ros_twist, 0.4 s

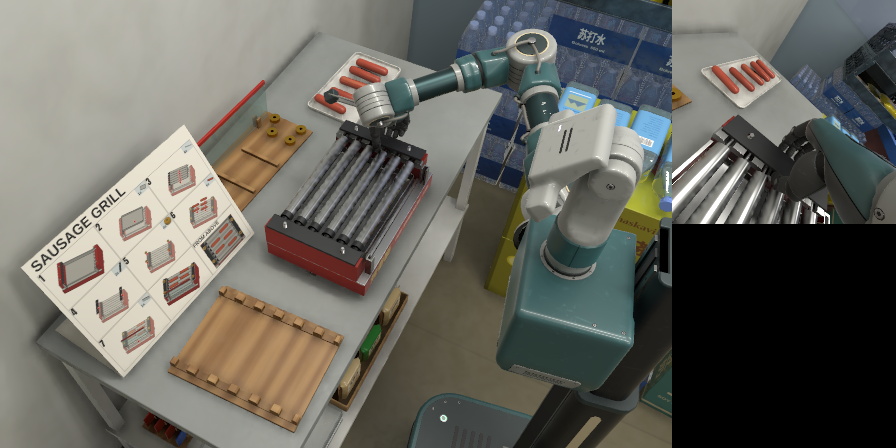R 437 -450 117, -2 -1 -100, -10 -100 1, 32, tips 14 25 123, 21 73 125, 4 72 126, -13 70 122, -28 68 109. Base. Camera 214 621 1196, 18 -58 -79, -95 -30 1

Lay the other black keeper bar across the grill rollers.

twist: {linear: {x: 0.001, y: 0.000, z: -0.001}, angular: {x: 0.00, y: 0.00, z: 0.00}}
gripper: {position: 0.047}
thumb: {thumb_x: 0.002, thumb_y: -0.023, thumb_z: 0.001}
index: {index_x: 0.000, index_y: 0.006, index_z: 0.000}
middle: {middle_x: 0.000, middle_y: 0.010, middle_z: 0.000}
ring: {ring_x: 0.000, ring_y: 0.014, ring_z: 0.000}
little: {little_x: 0.000, little_y: 0.023, little_z: 0.000}
cmd_vel: {linear: {x: 0.000, y: 0.000}, angular: {z: 0.000}}
